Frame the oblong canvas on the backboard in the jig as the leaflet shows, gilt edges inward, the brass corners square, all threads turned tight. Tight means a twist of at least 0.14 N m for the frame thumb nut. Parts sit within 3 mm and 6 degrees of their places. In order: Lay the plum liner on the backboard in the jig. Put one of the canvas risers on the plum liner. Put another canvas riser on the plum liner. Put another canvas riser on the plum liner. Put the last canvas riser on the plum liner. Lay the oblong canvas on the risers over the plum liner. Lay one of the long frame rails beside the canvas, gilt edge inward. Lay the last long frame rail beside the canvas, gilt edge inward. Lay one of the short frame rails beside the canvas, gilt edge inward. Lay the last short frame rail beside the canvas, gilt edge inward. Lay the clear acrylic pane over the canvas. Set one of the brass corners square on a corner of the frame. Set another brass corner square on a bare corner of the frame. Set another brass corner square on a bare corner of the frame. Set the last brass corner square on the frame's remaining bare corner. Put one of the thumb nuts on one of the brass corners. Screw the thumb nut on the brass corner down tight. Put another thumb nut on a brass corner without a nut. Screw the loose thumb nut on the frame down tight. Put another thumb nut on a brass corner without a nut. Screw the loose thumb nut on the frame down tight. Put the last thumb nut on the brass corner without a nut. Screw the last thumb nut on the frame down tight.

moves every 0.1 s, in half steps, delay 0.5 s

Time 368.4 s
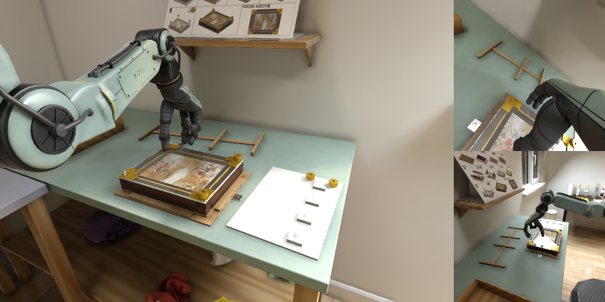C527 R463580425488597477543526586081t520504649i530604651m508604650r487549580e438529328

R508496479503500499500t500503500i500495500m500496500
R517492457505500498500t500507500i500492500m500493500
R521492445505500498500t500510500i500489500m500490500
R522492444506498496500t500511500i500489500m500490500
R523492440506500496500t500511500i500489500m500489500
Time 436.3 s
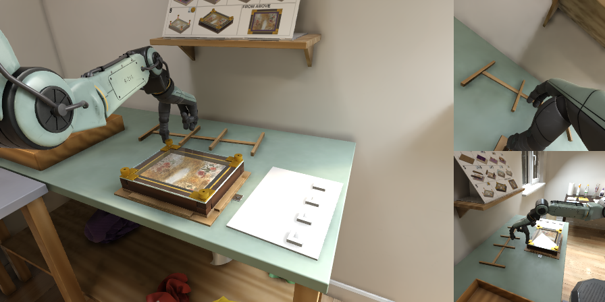C527 R460584449500600502546498589082t535507649i531608650m508608650r487549580e435527333

R492506494t472487497
R493506501t470486496
R500504509t471488496
R508502515t477495496
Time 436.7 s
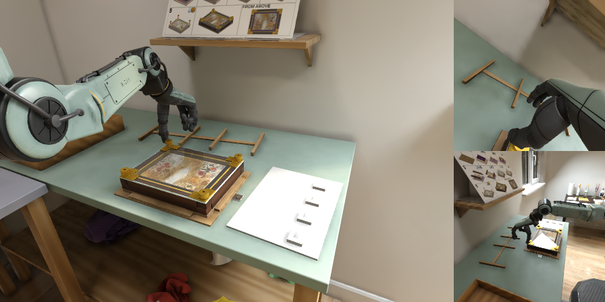C527 R459584446500600503547497588073t535516649i531608650m508608650r487549580e434528330

R518500518t487502498
R524498519t493507499
R530496515t497512500
R532496512t499516501
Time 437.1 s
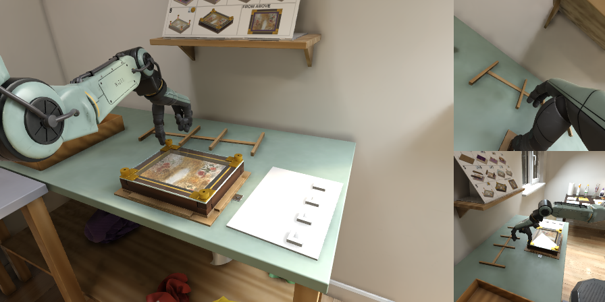C527 R456584447501600502546498589084t519504648i531608650m508608650r487549580e433528331

R528496512t499520501
R521498515t497524501
Rt497527500
Rt497529500
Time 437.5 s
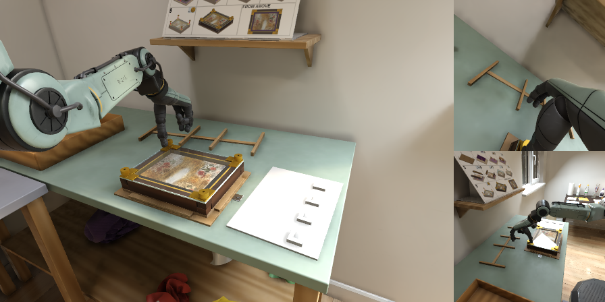C527 R457585449501600501546499589099t506490646i531608650m508608650r487549580e434526335

Rt497531499
Rt496530499
Rt492529498
Rt487519498
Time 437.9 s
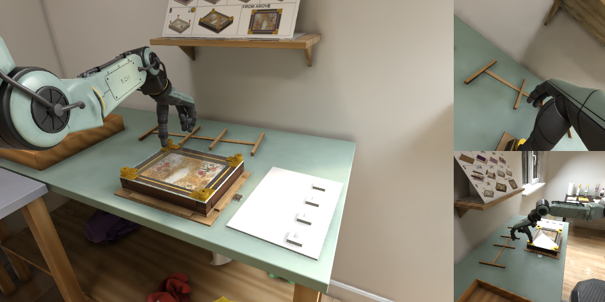C527 R459585448500600500546500589099t515489647i531608650m508608650r487549580e434526335

Rt497496501
Rt504485502
Rt506484502
R497500501
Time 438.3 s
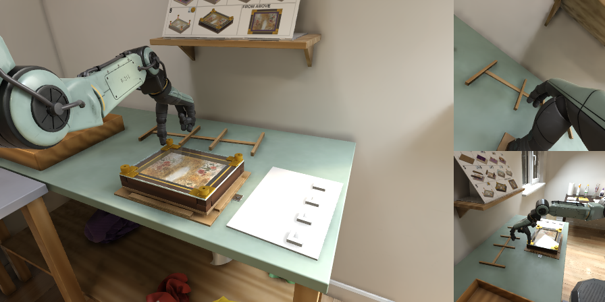C527 R459584450501600502546498589077t524512648i531608650m508608650r487549580e435525336

Rt504491500
R499502497t505491500
R487500478t505491500
R472496453t505490500
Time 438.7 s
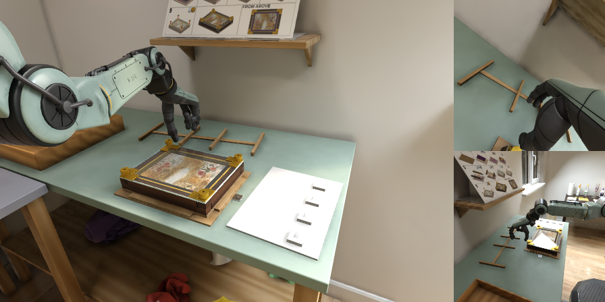C527 R461584450501600502545498589075t516513648i531608650m508608650r487549580e435525336

R470498449t505483499
R474502458t505471499
R479506470t505461499
Rt505452498
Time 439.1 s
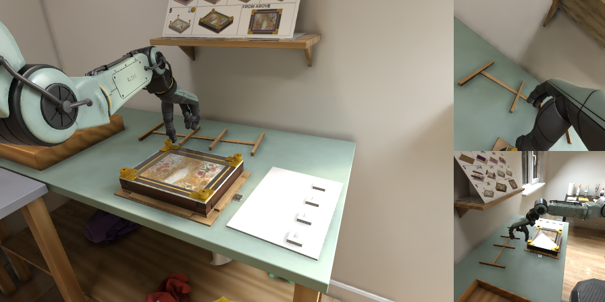C527 R462584450501600502544498590078t518511649i531608650m508608650r487549580e435526334

Rt504445497
R485512477t503442494
Rt502444492
Rt502445492
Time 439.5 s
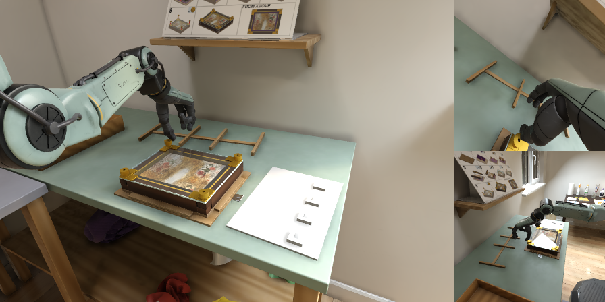C527 R459583445502600504544496589055t520534647i531608650m508608650r487549580e433530328

Rt503448492
R479528480t503451493
R470530494t503454494
R475530505t506457494
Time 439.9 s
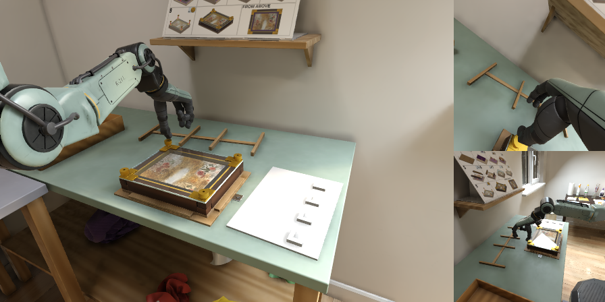C527 R458581445502600504544495589061t522527649i531608650m508608650r487549580e433529328

R489530513t510460495
R509524513t503481496
R523496521t495512503
R528498507t493517504
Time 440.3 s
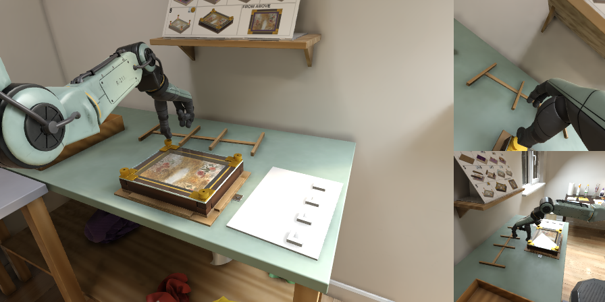C527 R458581446502600504544495589064t521525649i531608650m508608650r487549580e433529329

R527498500t496513503
R525498495t492513501
R524500488t489513501
R520502479t487510500
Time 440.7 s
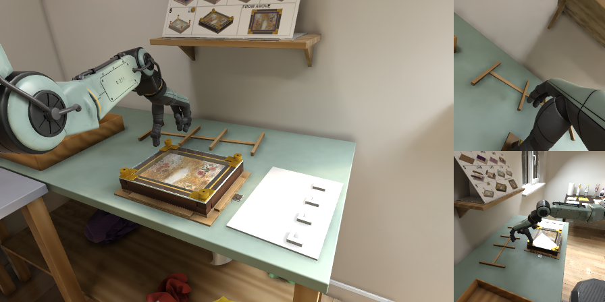C527 R456585450501600501544498590101t526488645i531608650m508608650r487549580e434526335

R517502475t482510500
R508502475t479510500
R503502477t476507500
R496504480t474502499
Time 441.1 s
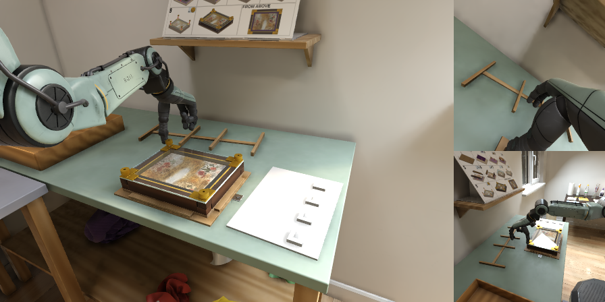C527 R460584450500600502545498589089t532500648i531608650m508608650r487549580e435526335

R494506486t472499498
R492506494t473495498
R494504504t471494497
R497500514t476499497
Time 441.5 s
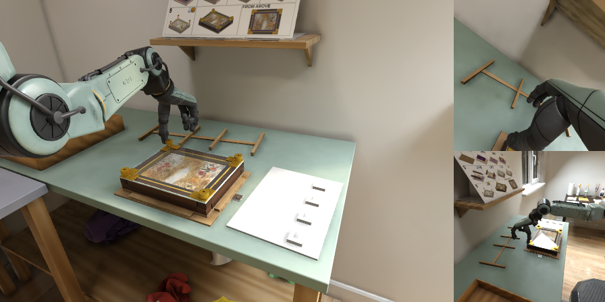C527 R460584447500600502547498588080t535509649i531608650m508608650r487549580e435528332

R502498523
R510498525t494508499
R516496526t498512500
R521494524t503515502
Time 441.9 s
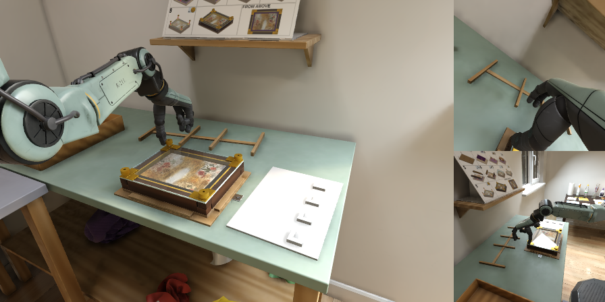C527 R456585445501600502546498589085t518504648i531608650m508608650r487549580e433528331

R521496517t511514503
R517500502t514510503
R515500488t517503502
R512498477t514495501
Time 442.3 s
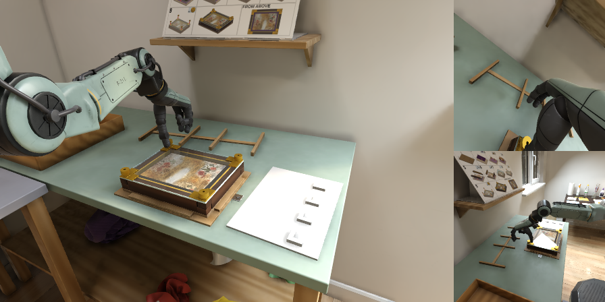C527 R457585447501600501546499589093t500496645i531608650m508608650r487549580e433527333

R505498476t509492501
R493502479t506489501
R485504481t505488500
R477502488t506490500
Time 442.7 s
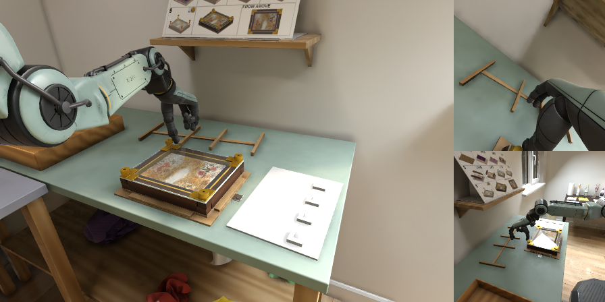C527 R461585450501600501545498589077t505511647i531608650m508608650r487549580e435525335

R472500497t507492500
R474498507t508496500
R479500514t507501500
R489500521t503503500
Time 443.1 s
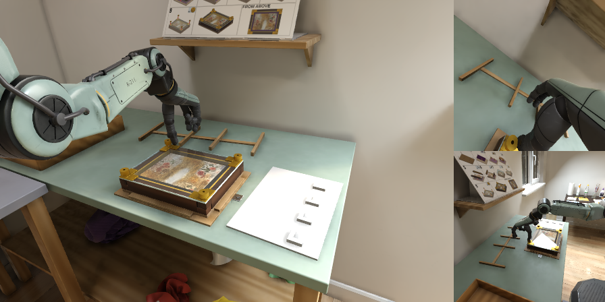C527 R463584446501600502544498590079t516510649i531608650m508608650r487549580e435528331

R497500523t501504500
R506500519t498505500
R514498516t497505500
R520498510t496507501
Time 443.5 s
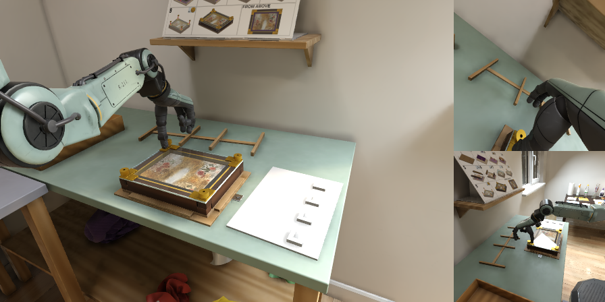C527 R457584445501600502544498590091t522498648i531608650m508608650r487549580e433528330

R522500505t494507501
R525500495t492507501
R526500484t489505500
R522502475t486503499
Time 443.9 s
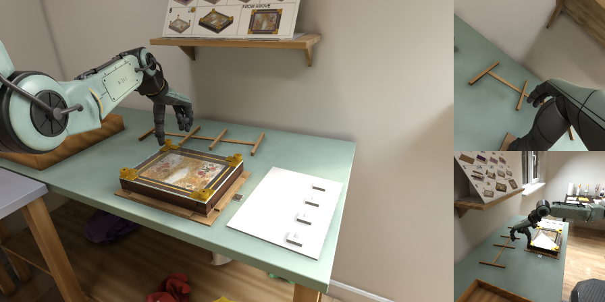C527 R457585449501600501545498589090t525499648i531608650m508608650r487549580e433526334

R515504470t484497499
R500504469t484491499
R484504474t491488499
R475502487t496489499
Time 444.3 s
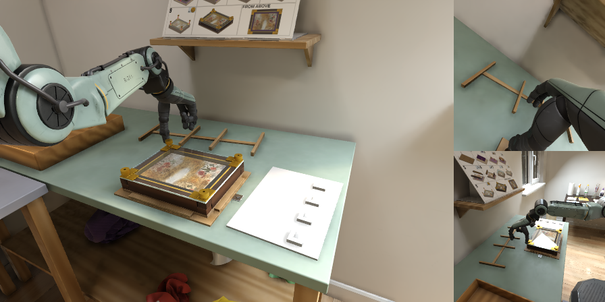C527 R460584451501600502545498589083t530505649i531608650m508608650r487549580e435525336

R477502497t501493499
R479502505t505496500
R485500512t507499501
R490498520t509501501
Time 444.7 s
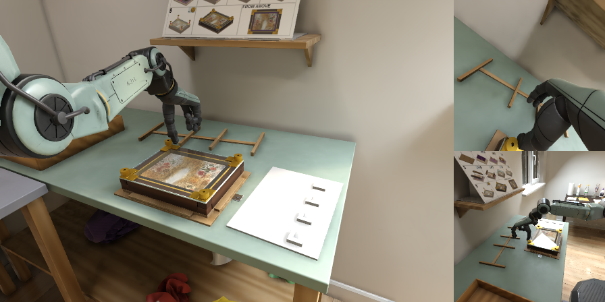C527 R462584445501600502545498589079t513510648i531608650m508608650r487549580e435528330

R495498524t510504501
R504500524t508506501
R515498523t505508501
R522500513t501508501
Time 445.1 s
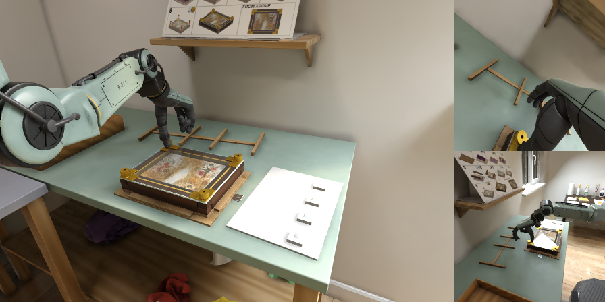C527 R458585444501600502545498589088t510501647i531608650m508608650r487549580e433529329

R525500504t498509501
R525498495t494508501
R527498487t491507500
R523500480t489507500
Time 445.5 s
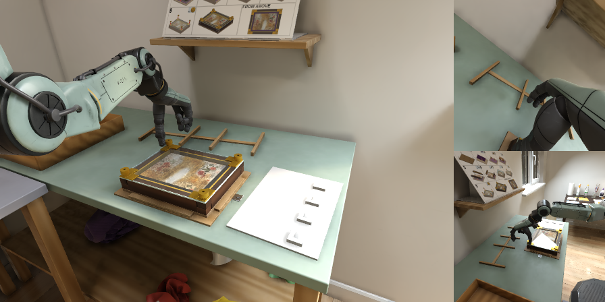C527 R457585449501600501545498589090t523498648i531608650m508608650r487549580e434526335

R517500475t483506500
R510502471t480504500
R503502472t476500500
R497504479t473495499
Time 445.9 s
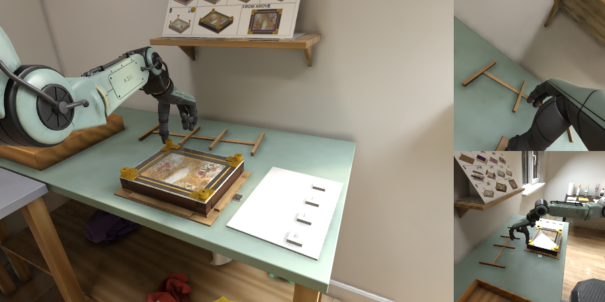C527 R460585450501600502545498589086t531503649i531608650m508608650r487549580e435525335

R492504485t471490498
R491504491t473486498
R494504499t471483496
R499504506t472483495
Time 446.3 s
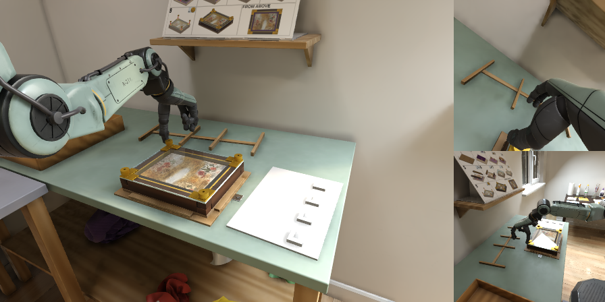C527 R460584447500600503547497588074t537514649i531608650m508608650r487549580e434528331

R506502510t475486495
R516500513
R523498516t489502498
R529498514t494508500
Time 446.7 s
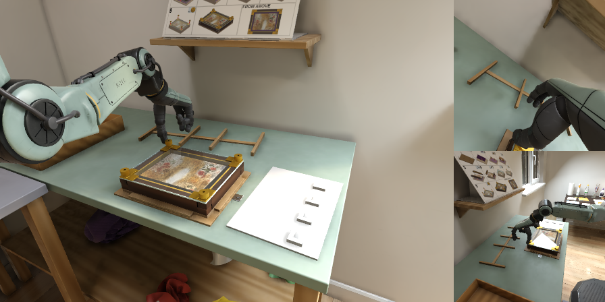C527 R457584446501600503547497588073t526516649i531608650m508608650r487549580e433528330

R532498512t496513501
R529496510t498518501
Rt502522502
Rt507517501
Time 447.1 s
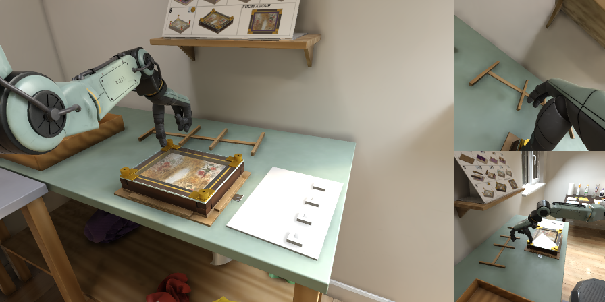C527 R456585448501600501546498589097t507492646i531608650m508608650r487549580e433527334

Rt508511501
R496498500t511502502
R499498497t510495502
Rt511491502
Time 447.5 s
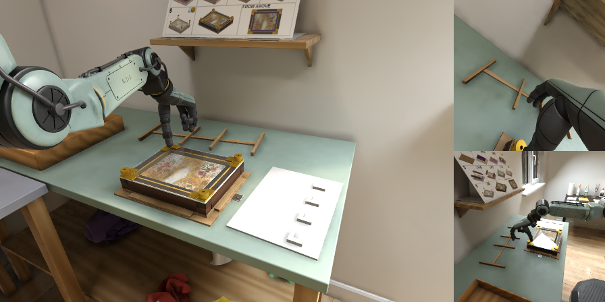C527 R461584449501600502545498589089t501500646i531608650m508608650r487549580e435525335

Rt510489501
Rt509490500
R496504496t509490500
R502504487t508489500
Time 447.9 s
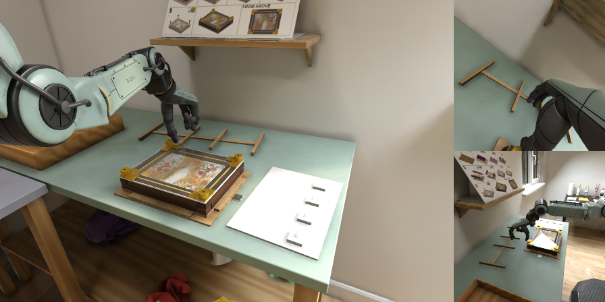C527 R461585450501600502545498589075t510514647i531608650m508608650r487549580e435525336

R508504479t506488499
R505504473t502486499
R497504470t498484498
R489506468t494480498
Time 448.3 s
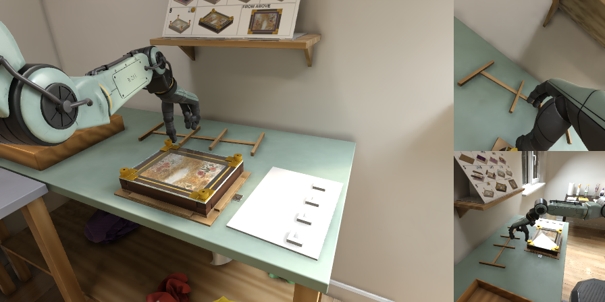C527 R462584451501600502544498590079t517510649i531608650m508608650r487549580e436525336

R482506469t491475498
R475508474t490468497
R471510481t490462496
R472512488t492456495
